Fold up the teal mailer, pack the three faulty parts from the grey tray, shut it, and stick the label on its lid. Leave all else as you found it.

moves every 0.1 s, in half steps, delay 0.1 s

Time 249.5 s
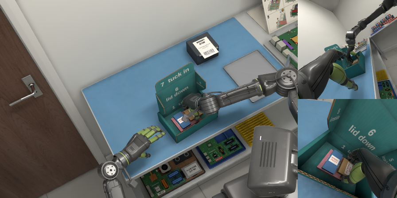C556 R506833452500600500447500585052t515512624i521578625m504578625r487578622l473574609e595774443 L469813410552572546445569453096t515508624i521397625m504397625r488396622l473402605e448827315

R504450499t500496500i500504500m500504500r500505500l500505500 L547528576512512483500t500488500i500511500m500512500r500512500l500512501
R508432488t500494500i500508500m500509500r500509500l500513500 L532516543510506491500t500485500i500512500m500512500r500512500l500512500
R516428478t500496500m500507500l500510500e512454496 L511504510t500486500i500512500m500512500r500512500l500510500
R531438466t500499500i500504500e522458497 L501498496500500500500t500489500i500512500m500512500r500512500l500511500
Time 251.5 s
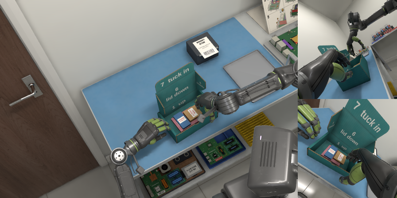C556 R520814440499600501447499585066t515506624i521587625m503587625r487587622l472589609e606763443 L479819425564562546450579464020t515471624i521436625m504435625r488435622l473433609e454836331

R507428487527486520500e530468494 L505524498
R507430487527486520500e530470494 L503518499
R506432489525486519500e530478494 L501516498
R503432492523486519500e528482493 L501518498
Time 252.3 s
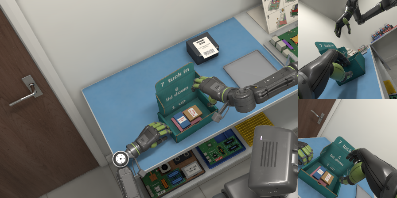C556 R515781441474592530439461569066t515506624i521587625m503587625r487587622l472589609e615751440 L479826425564562546450579464020t515471624i521436625m504435625r488435622l473433609e457838330

R481446517
R497480503
hold
R504498499
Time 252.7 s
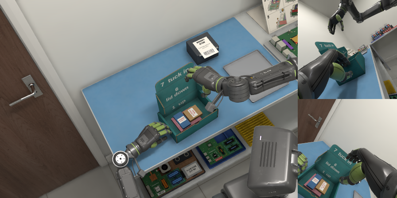C556 R511771444473592530439460568066t515506624i521587625m503587625r487587622l472589609e612747438 L479827425564562546450579464021t515471624i521436625m504435625r488435622l473433609e457838330

hold
Rt516507501i500510499m500504501r500501500
Rt543532494i502525495m500516500r499510500l499503499
Rt554556478i504543483m501544493r498525497l496512495
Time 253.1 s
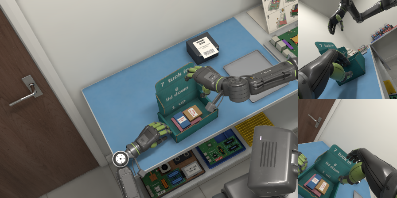C556 R511771444473591530439459568066t524510625i521593625m503590626r487588622l472589609e612747438 L479827425564562546450579464021t515471624i521436625m504435625r488435622l473433609e457838330

Rt537572460i505540479m501552484r497541488l491525486
Rt502569454i504529479m501540482r496544478l490528479
Rt484546468m500519487r497530480
Ri501506494m500510491l496510490
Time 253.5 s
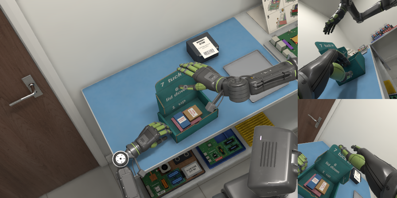C556 R511772444473591530439459568035t571592581i526639602m504645611r483636606l463616594e612747438 L479827425564562546450579464021t515471624i521436625m504435625r488435622l473433609e457838330

Rt490506499i500503496m500507493r499505495l498504495
Rt496501501l499503497
Ri500501499l499502497 L503502499
Rl500501498 L503504499
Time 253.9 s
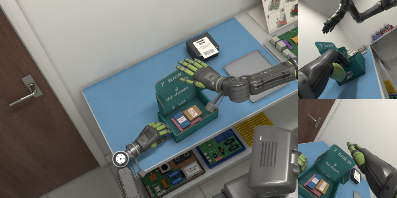C556 R511772444473591530439459568029t556604575i527643597m504653603r482645598l460622586e612747438 L479827425564562546450579464021t515471624i521436625m504435625r488435622l473433609e457838330

L503506499
L503506499
Ri500500499
Ri500499500
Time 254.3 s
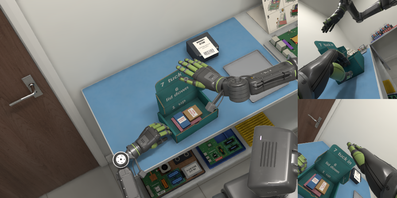C556 R511772444473591530439459568030t556604575i527644597m504653602r482645598l461621588e612747438 L479828425564562546450579464021t515471624i521436625m504435625r488435622l473433609e457839329

hold
hold
R483522519i500501500 L502498501
R463544538498500499500 L502500501
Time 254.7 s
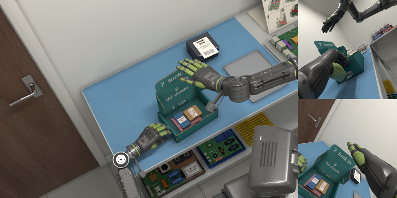C556 R511772444473591530439459568029t556604575i527643597m504653602r482645598l461621588e612747438 L479828425564562546450579464021t515471624i521436625m504435625r488435622l473433609e457839329

R454554545 L502504501
R458550542499500497500i500500499 L503504499
R477540524i500501498e479520505 L503502497
R495528507e494512504 L503502497
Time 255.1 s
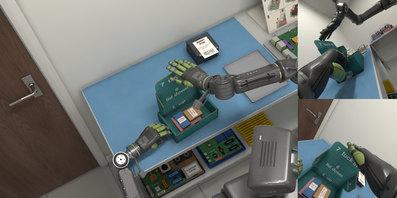C556 R502783453475592529438462569030t556604575i527644597m504653602r482645598l461621588e605754441 L479829425564562546450579464021t515471624i521436625m504435625r488435622l473433609e457839329

R504524499i500501498e501512504
R506526496501500503500i500502497 L504502499
R510528484509500510500i500502497 L502504501
R518534472518500515500i500501498 L502504501
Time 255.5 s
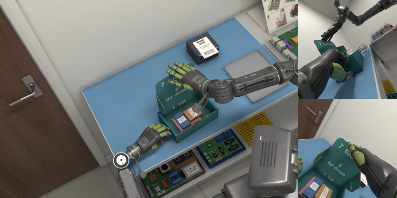C556 R501789454473591531439459568029t556604575i526643598m504653602r482645598l461622587e604757441 L479830425564561546450579464021t515471624i521436625m504435625r488435622l473433609e458839329

R522540467519500517500i501501499
R519546469517500517500i501501499l499501499 L502502501
R515554476516500516500i501500499l499500499e497540508 L502504501
R510560482514500515500i501499500l499499501 L502504501
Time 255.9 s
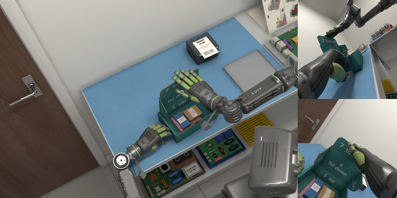C556 R504794447460579546447439559031t556604575i527646593m504653602r482646597l460626581e607763444 L479831425564561546450579464020t515471624i521436625m504436625r488435622l473433609e458839329

R506566489509500512500i501499501r501499501l499498502 L502502501
R503574497506500508500i501498502r501498502l499497503 L501502503
R498572506504500506500i501497502r501497503l499497503 L501504504
R495558509504500508500i501498501r500499501l499497503e490544503
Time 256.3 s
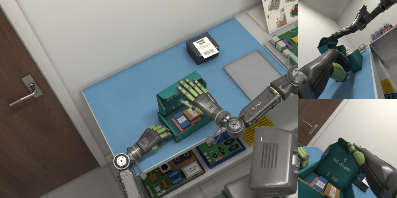C556 R505805445452568555454427550030t556604575i527645596m504653602r483645597l460625582e605774445 L479832424564561546450579464020t515471624i521436625m504436625r488435622l473433609e458840329

R495548509506500508500i501499499l499498501e489534500
R493542513509500510500i501501497l499499500
R489540519514500514500i501502496l499500498
R485530524521500520500i500503494l499501497
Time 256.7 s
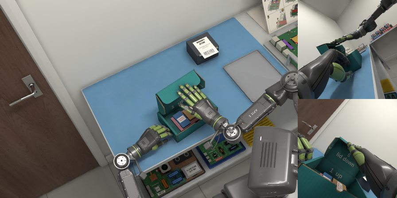C556 R503815448447560560460420544029t556604575i527642599m504653602r483645597l459623586e603783445 L479832425564562546450579464020t515471624i521436625m504435625r488435622l473433609e458840329

R482530528524500523500i500504493l499502496e480550491
R482526526524500523500i500505492l499502495e478542490
R490516516514500515500i500503496l499502495 L503498499
R501506504501500504500l500503494
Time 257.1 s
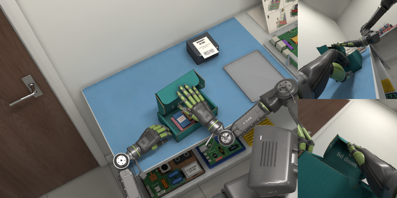C556 R499820453439539569473408529030t556604575i527645596m504653602r483646596l459625583e599793443 L479832425564562546450579464021t515471624i521436625m504435625r488435622l473433609e458839329

R512490491488500492500l500503494
R519480481479500482500l499502495
R521474478476500479500r499498503l499502494
R521472478476500479500i499500500l500500499e516450508
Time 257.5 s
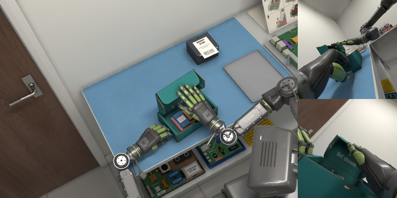C556 R500818451442548566468412535030t556604575i527644596m505654601r483646596l460626581e601791444 L479832425564562546450579464021t515471624i521436625m504435625r488435622l473433609e458839329

R518462479477500481500l500499502
R516454480482500485500
R512442485484500486500r499498502
R506436494484500486500i501500499r500500499l500499501e513438500
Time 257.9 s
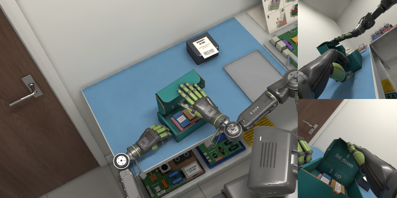C556 R504811446450565557456424549030t556604575i526644597m504653602r482645598l459625582e604780445 L479832425564562546450579464021t515471624i521436625m504435625r488435622l473433609e458840329

R496430501483496483500i501501498e510428495
R486428504482490479500i501502497l501499501e512426491
R482428502480486478500l501498502e511430487
R482424504479486480500i500502497
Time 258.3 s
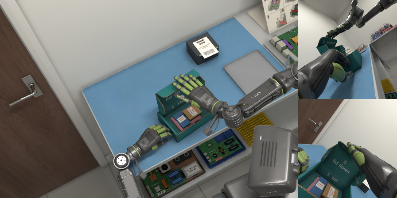C556 R503796446459580544443440556029t556604575i527642599m504653602r482644597l460624584e607766444 L479832425564562546450579464021t515471624i521436625m504435625r488435622l473433609e459840329

R483426505480486478500l500499501
R482426504480486478500
R480426503479488480500i500503496
R482432502481488481500
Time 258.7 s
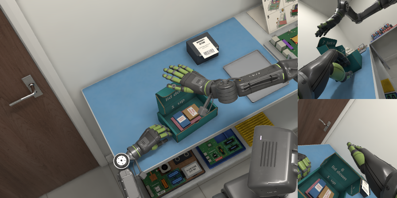C556 R498780447469591526429460557029t556604575i526642599m504653602r482645597l460623585e606752440 L479832425564562546450579464021t515471624i521436625m504435625r488435622l473433609e458840329

R492458499489492488500
R501486498
Ri501502497
Ri501503496
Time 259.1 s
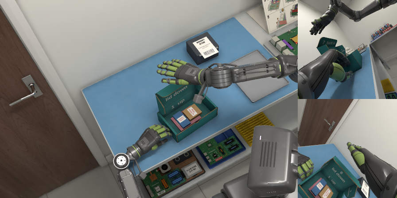C556 R496773447475595519423469556029t556604575i526642599m504653602r482645597l460623585e603747437 L479832425564562546450579464021t515471624i521436625m504435625r488435622l473433609e458840329

Ri500502497
Ri500503496
Rt503498501i500501499
Rt518481511i499493507m500494506r501498503
Rt521453529i496479518m500483514r502490510l502497504
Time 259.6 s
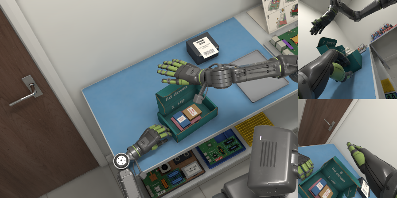C556 R496773447475595519424469556030t558602575i526643599m504653602r482645597l460623585e603747438 L479832425564562546450579464021t515471624i521436625m504435625r488435622l473433609e458840329

Rt500425543i495468523m500466520r504478518l505494507
Rt457411539i496476516m500464516r504470519l509487513
Rt441429522i498482509m500475509r503478512l509487512
Rt458459505m500486503r502484507
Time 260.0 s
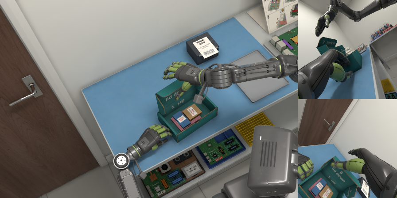C556 R496773447475595519424469556071t563531619i522614621m504621622r486623615l465616593e603747438 L479832425564562546450579464021t515471624i521436625m504435625r488435622l473433609e458840329

Rt483481497r501492503l503495504
Rt491493498l501497502
R497508508495500496500t494499500i500498501m499496500r500496500l501497502 L503486497500498500500
R489526524491502488500r500497500 L502466494500494500500
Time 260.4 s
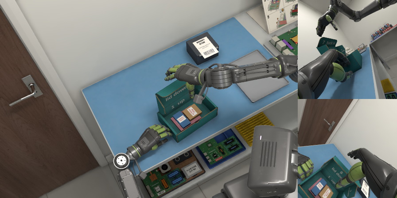C556 R496773447476595519423469557096t518489623i521605624m504607625r488607622l471605602e603747438 L479832425564562546450579464021t515471624i521436625m504435625r488435622l473433609e458840329

R484540535489504483500e463510497 L501452496500492500500
R481544536487504483500 L504446499
R488532528489504488500 L511458504
R497514514496502494500 L518482509
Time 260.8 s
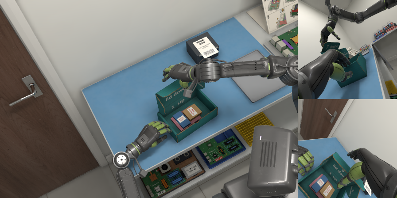C556 R493781453486598511422482560096t515490624i521604625m504604625r488605622l472603603e595750437 L479823424562562548452579462021t515471624i521436625m504435625r488435622l473433609e456838328

L518500509
R505496498500500500500 L511510504
L504516499
L503518499
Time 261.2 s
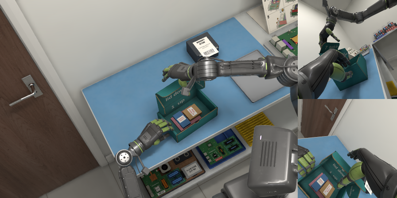C556 R493783455489599509422486561096t515490624i521604625m504604625r488605622l472603603e594751437 L482823426562562548452579462021t515471624i521436625m504435625r488435622l473433609e457838329

L501514498
hold
hold
Lm500505499
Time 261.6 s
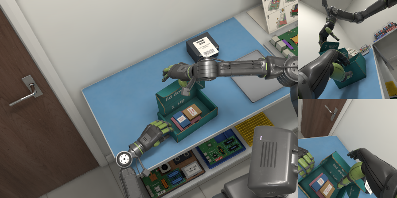C556 R493783454489599509422486561096t515490624i521604625m504604625r488605622l472603603e593751437 L482824426563561549452579463024t515471624i521433626m504432626r488435622l473433609e458839329

L504506501i500503499
Li500504499m500506499
R502502501 Lm500506499
R500518500497500497500 L504510501m500507498
R501536498493500491500 Li500504499
R501544498491500488500 Lm500507498
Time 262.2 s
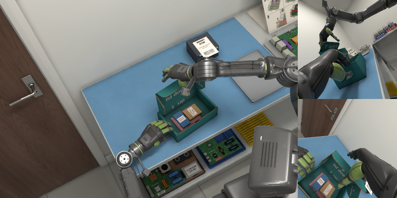C556 R492785455490599508422487561096t515490624i521604625m504604625r488605622l472603603e593752437 L482824426563560549452580463023t515471624i521434625m504433626r488435622l473433609e458839329

R503542497493502489500 Lm500508498
R515526482494502492500
R525508464496500494500e516492502 Li500504499m500509498
R530502456495500496500e522482499 Li500505500
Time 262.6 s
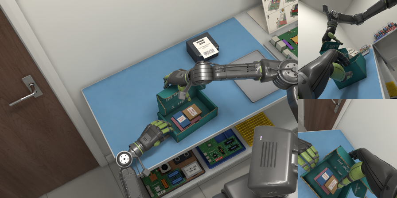C556 R494794452498600502422497562096t515490624i521604625m504604625r488605622l472603603e591755438 L482824426563560549452580463023t515471624i521434625m504433626r488435622l473433609e458839329

R530506456494500494500e517488500 Lm500510498
R530512457494500492500 L502512501
R527516459494498492500i500498501
R527522461496498494500i500497501 L504512501497500503500i500504499m500510497
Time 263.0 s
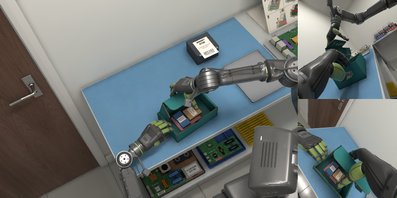C556 R500795443502600499422503563096t515490624i521606624m504604625r488605622l472603603e595752438 L482824426563560549452580463022t515471624i521435626m504433626r488435622l473433609e458839329

R523528464495500496500i501494502 L504512501
R515522476i502493502m501499500 Li500504498m499511496
hold
Lm500511496
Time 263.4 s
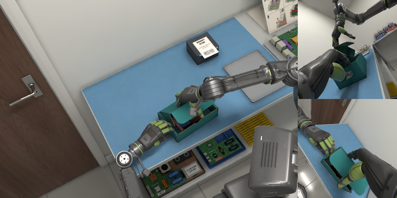C556 R504800436505600496422506563096t515490624i520602625m504604625r488605622l472603603e597753439 L482824426563560549452580464022t515471624i521435626m504433626r488435622l473433609e458839329

Ri501500500 Lm501512496
Ri501502500
Rt500507501i500503499m500494500r500494500l500498501
R500500500t500513501i500503499m500488500r500488500l500493504 Lm501512495
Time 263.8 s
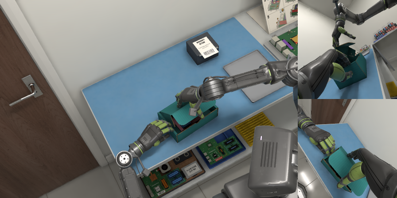C556 R504800436505600496422507562096t515490624i521600626m504604625r488605622l472603603e597753439 L482824426563560550452580464021t515471624i521436625m503434626r488435622l473433609e458839329

R497502503m500488500r500488500
R496502505m500501500r500489500l500494503 Li499503500m501513495
R496502505499500497500m500503500r500495500l501492503
R497502503r500496500l501496502
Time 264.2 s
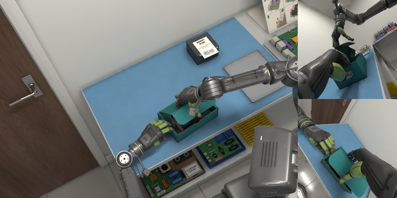C556 R504800437505600496422507562081t516503626i521604625m504595625r488591622l472596607e596753439 L482824426563560550452580464021t515471624i521436625m504434625r488435622l473433609e458839329

R497502503t499495500i500494502m500496500r500505500l500501500
R496502505 Li500502499m501513495
R496502505t500501500i500491501m500492500r500501500l500499500
R497504503498502499500r500499500 Lm501514495
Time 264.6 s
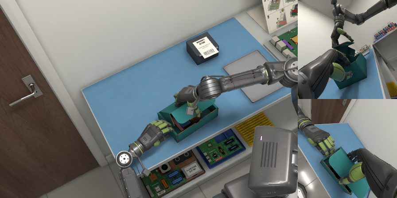C556 R502801437506600495422508562083t515500626i521601626m504596625r488592622l472594608e595754439 L482824426563560550452580464021t515471624i521436625m504434626r488435622l473433609e458839329

R496504505r500499500
R495512507501500503500r500499500 Li500501500
R496520511505500504500t500503500i500497500m500498500l500499501
R495524515504500506500i500497500
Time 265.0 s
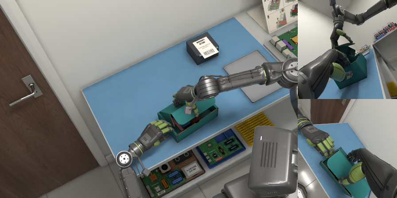C556 R501802439506600495423507563076t515502625i521595626m504590625r488591622l472591608e594755439 L482824426563560550452580464021t515471624i521436625m504434626r488435622l473433609e458839329

R495526515504500506500r500499500
R495528515504500506500t500504500i500497500m500498500l500498500e503508503 Lm500515494
R495528513506500506500e503508503
R501526504509500512500t499505500r500499500
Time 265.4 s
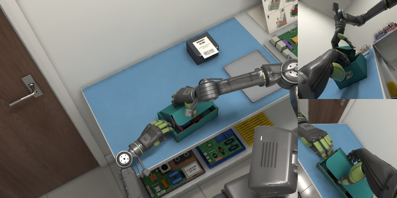C556 R499808442501600499422502563074t516502625i521594626m504589625r488590622l472589609e594758440 L482824426563560550452580464021t515471624i521436625m504434626r488435622l473433609e458839329

R508526494513500517500t499505500i500498500m500498500l500499500 Li500501500m501515494
R510524491515500518500t499505500i500498500m500497500
R510526491515500518500r500499500
R510526491515500518500 Li500500501
